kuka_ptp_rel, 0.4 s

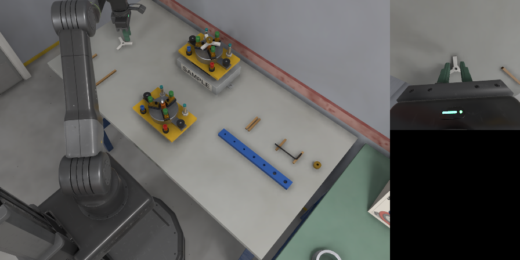R joints -48 66 42 0 73 95, 576 480 53, 0 -1 -100, -73 -68 1, 24. Torso joints 487. Base. Camera 34 -464 1068, 35 35 -87, 69 -72 -1

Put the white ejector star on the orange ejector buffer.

PTP_REL {A1 -0.05, A2 0.40, A3 -0.60, A4 0.05, A5 0.16, A6 -0.19}
